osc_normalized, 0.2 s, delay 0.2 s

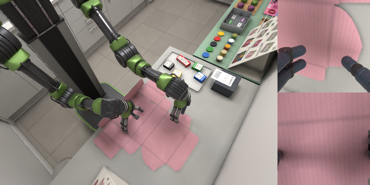R 579 -35 17, 22 -2 -98, 1 -100 2, 126, tips 0 -75 145, 12 74 147, -12 74 146. L 767 122 66, 20 -29 -94, 4 96 -29, 53, tips 0 36 145, 12 -35 147, -12 -34 147. Base. Camera 850 -193 844, -38 33 -87, 76 64 -9

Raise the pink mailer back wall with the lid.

[0.000, 0.000, 0.000, 0.000, 0.000, 0.000, -0.86, 0.000, 0.000, 0.000, 0.000, 0.000, 0.000, 0.000, 0.000, 0.000, -0.003, 0.113, 0.010, -0.206, 0.003, -0.047, 0.16, 0.000, 0.000, 0.000, 0.000, 0.000, 0.000, 0.000, 0.000, 0.000, 0.000, 0.000, 0.000]
